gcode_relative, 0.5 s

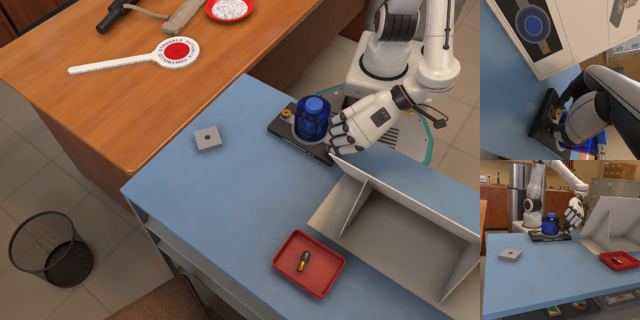R 549 -54 47, -18 -56 -81, 94 -34 2, 24, tips 21 34 176, 22 99 178, 9 61 100, -14 56 89, -31 56 80. Base. Camera 1239 -5 926, -50 -26 -82, -39 92 -5

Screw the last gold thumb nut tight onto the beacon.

G91 G1 X-0.6 Y1.9 Z-0.7 A0.2 B0.1 C16.9 S24.6
M100 (middle) -0.9 0.0 0.7
M100 (ring) 0.5 -0.2 1.6
M100 (little) 0.2 -0.3 1.3
